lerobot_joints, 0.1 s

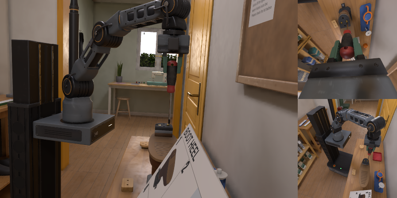R joints 30 37 47 0 95 -127, 538 -275 378, 1 0 -100, 99 12 1, 31. Torso joints 505. Base. Camera 637 -1035 390, -21 97 -14, 97 22 5
{"j1.pos": 29.9, "j2.pos": 37.0, "j3.pos": 47.5, "j4.pos": 0.1, "j5.pos": 94.9, "j6.pos": -127.0, "grip.pos": 33, "t1.pos": 505.4, "forward.pos": 0.0, "left.pos": 0.0, "turn_left.pos": 0.0}

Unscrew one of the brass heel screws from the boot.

{"j1.pos": 29.9, "j2.pos": 37.0, "j3.pos": 47.4, "j4.pos": -0.2, "j5.pos": 95.1, "j6.pos": -101.0, "grip.pos": 23, "t1.pos": 505.4, "forward.pos": 0.1, "left.pos": 0.0, "turn_left.pos": 0.0}
